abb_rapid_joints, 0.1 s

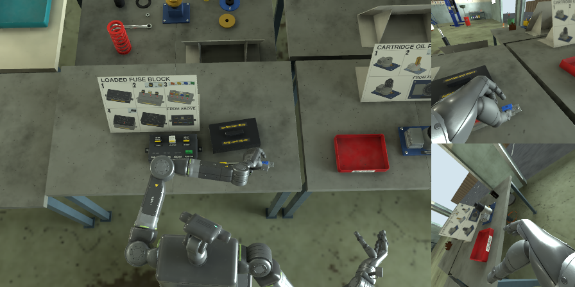R joints 144 146 -72 115 -94 77 -100, 175 -649 187, 95 20 -24, 12 -95 -30, 96, tips 15 -12 123, 21 106 124, 4 106 125, -13 107 122, -28 104 102. L joints 106 -7 -93 88 52 -68 120, 483 -250 68, 4 -53 -84, -100 -7 0, 14, tips 15 -27 124, 15 -67 125, 7 -43 74, -10 -40 66, -22 -39 60. Torso joints 190. Base. Camera -64 -101 1783, 34 4 -94, 6 -100 -2
T_ROB_R: MoveAbsJ [144.1,146.4,-72.1,115.4,-93.8,76.7,-99.6], vmax, fine, tool0;
T_ROB_R: g_MoveTo 96.0;
T_ROB_R: Set_thumb [15.0,-12.0,123.1];
T_ROB_R: Set_index [21.1,105.7,124.2];
T_ROB_R: Set_middle [3.9,106.3,125.3];
T_ROB_R: Set_ring [-12.5,106.7,121.6];
T_ROB_R: Set_little [-28.2,104.4,102.2];
T_ROB_L: MoveAbsJ [105.5,-6.7,-92.6,87.9,51.9,-68.1,120.0], vmax, fine, tool0;
T_ROB_L: g_MoveTo 13.6;
T_ROB_L: Set_thumb [14.9,-26.7,124.1];
T_ROB_L: Set_index [15.2,-67.4,125.1];
T_ROB_L: Set_middle [6.5,-43.3,74.1];
T_ROB_L: Set_ring [-9.8,-40.1,66.0];
T_ROB_L: Set_little [-21.5,-38.6,60.0];
Set_torso [190.2];
Set_base [0.0,0.0,0.0];

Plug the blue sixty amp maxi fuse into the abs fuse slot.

T_ROB_R: MoveAbsJ [144.1,146.4,-72.0,115.5,-93.7,76.7,-99.5], vmax, fine, tool0;
T_ROB_R: Set_ring [-12.6,106.7,121.6];
T_ROB_L: MoveAbsJ [102.6,-7.3,-92.6,86.8,48.8,-67.9,119.8], vmax, fine, tool0;
T_ROB_L: g_MoveTo 13.5;
T_ROB_L: Set_thumb [14.5,-26.7,124.2];
T_ROB_L: Set_index [15.3,-67.0,125.0];
T_ROB_L: Set_middle [6.4,-43.5,73.6];
T_ROB_L: Set_ring [-9.9,-40.6,65.1];
T_ROB_L: Set_little [-21.2,-39.1,59.7];
Set_base [-0.1,-0.1,0.0];
